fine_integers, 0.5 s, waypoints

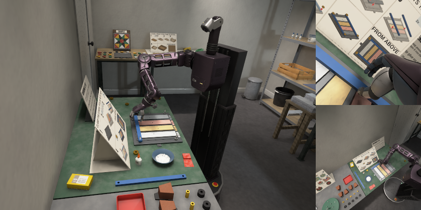R 501 -97 66, 3 0 -100, 93 -38 3, 32, tips 12 17 105, 19 62 106, 6 62 105, -8 34 55, -18 32 49. Base. Camera 1052 884 765, -52 -72 -46, -83 55 7
50131,-9730,6599,25905,17446,430,3239,1248,1667,10461,1941,6151,10571,567,6182,10550,-800,3388,5467,-1811,3233,4931,0,0,0

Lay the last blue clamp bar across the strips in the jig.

50118,-9741,9188,25893,17443,397,3242,1237,1648,10463,1944,6144,10573,571,6195,10554,-803,3432,5438,-1815,3235,4981,5,-16,1
